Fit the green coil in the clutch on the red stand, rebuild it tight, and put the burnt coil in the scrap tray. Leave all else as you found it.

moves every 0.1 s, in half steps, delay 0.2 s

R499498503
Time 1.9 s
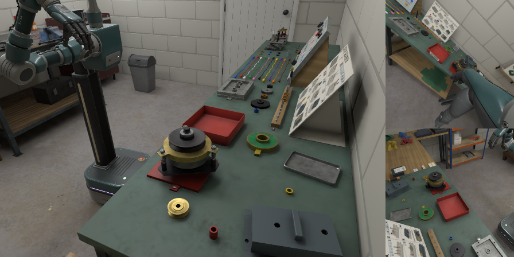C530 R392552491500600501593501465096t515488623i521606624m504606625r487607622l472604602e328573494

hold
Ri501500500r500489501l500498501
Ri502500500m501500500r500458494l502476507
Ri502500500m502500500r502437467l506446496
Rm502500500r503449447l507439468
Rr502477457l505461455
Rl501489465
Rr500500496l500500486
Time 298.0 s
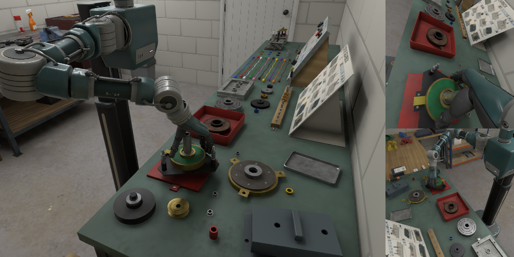C530 R492616412484598492582518554096t515487623i521606624m504606625r487607621l472604602e403544390

R499462503
R499462503
R499476503
R499492503
hold
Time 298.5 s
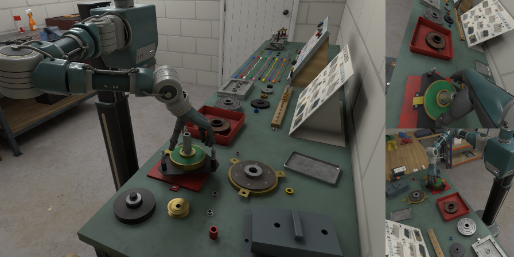C530 R492609412484598492582518554096t515488623i521606624m504606625r487607621l472604602e402543390

hold
hold
hold
R499500503
hold
R499500503
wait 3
R498474505501500497500
R501448511501502497500
R509428527502504495500e495486498
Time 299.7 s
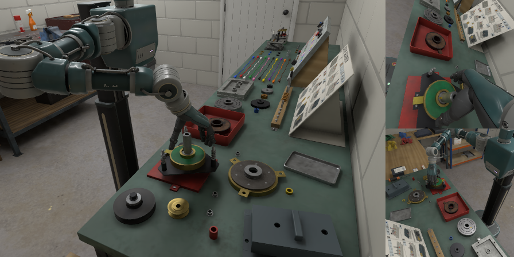C530 R492609412484598492582518554096t515488623i521606624m504606625r487607621l472604602e402543390

R517428549502506495500e510484497
R530444579502508495500
R538468606503510496500
R545490623503510496500
R547500628503508496500
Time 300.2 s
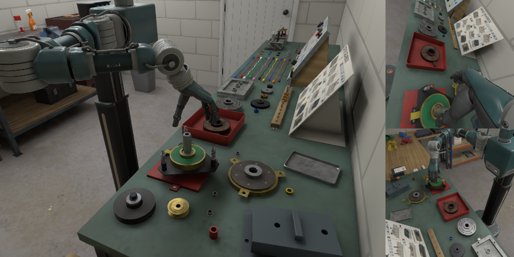C530 R496594423488599494586514550096t515488623i521606624m504606625r487607621l472604602e403540389

R546506631502508495500
R547512633502510495500
R546520631504510494500
R545528629504510494500e636492527
R545532629502510495500
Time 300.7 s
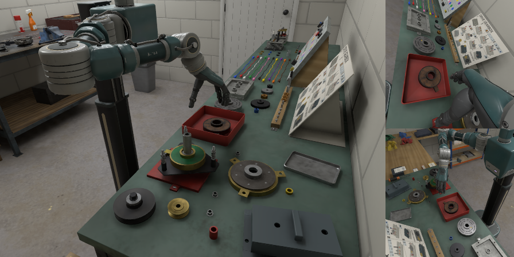C530 R509595455491600496590510543096t515488623i521606624m504606625r487607621l472604602e429541388

R547530628502510495500
R545534629503510496500e631536567
R546534626502510495500e625538582
R545534627501508493500e616536592
R545536627502508495500e603544601
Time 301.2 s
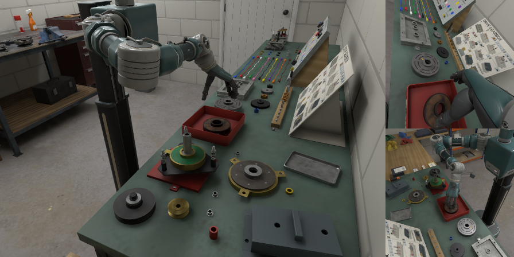C530 R521603487495600499593506536096t515488623i521606624m504606625r487607621l472604602e464545400

R542540618502508495500e584544599
R537550602502508495500e564550594
R525552574502506495500e540542567
R517542548e522532545
R507524523e509518522
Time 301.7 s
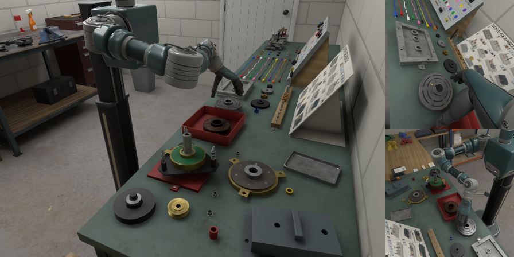C530 R532614516499600500596501529096t515488623i521606624m504606625r487607621l472604602e489555425

hold
hold
hold
hold
hold
